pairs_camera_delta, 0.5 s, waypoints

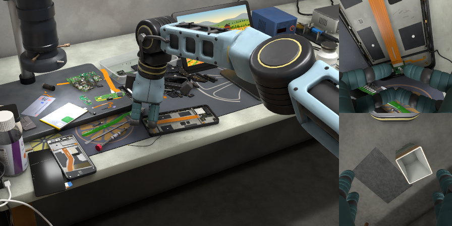R 592 111 753, -1 84 54, -96 -16 24, 112, tips 19 -66 131, 19 66 131, -19 66 131, -19 -66 131. L -62 26 980, -18 82 54, 1 55 -83, 12, tips 18 17 109, 19 -12 110, -19 -5 110, -19 6 110. Camera 555, 1 -84 -54

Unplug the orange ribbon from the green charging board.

R: position x=+0 y=+0 z=+0 | L: position x=-1 y=-6 z=-5 rotation rx=-0.1 ry=+0.0 rz=+0.3 grip=-12 thumb thumb_x=+0 thumb_y=-2 thumb_z=-1 index index_x=+0 index_y=+5 index_z=-3 middle middle_x=+0 middle_y=+3 middle_z=-2 ring ring_x=+0 ring_y=-3 ring_z=-2
